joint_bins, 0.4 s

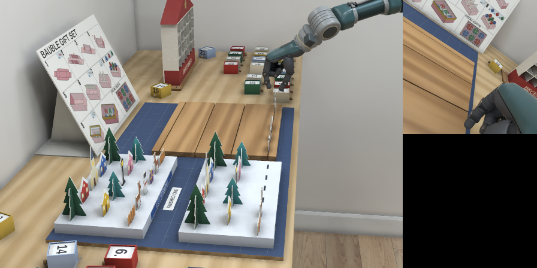R joints 75 95 -89 116 52 -44 51, 476 -426 97, 11 -1 -99, 97 -22 11, 10, tips 15 29 124, 15 64 126, 6 44 74, -10 40 66, -21 39 60. Torso joints 669. Base. Camera 498 1237 654, 11 -91 -39, -99 -11 -2

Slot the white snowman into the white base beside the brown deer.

121 124 121 126 108 135 145 0 128 133 128 129 119 128 128 128 128 128 128 128 128 128 128 128 128 128 128
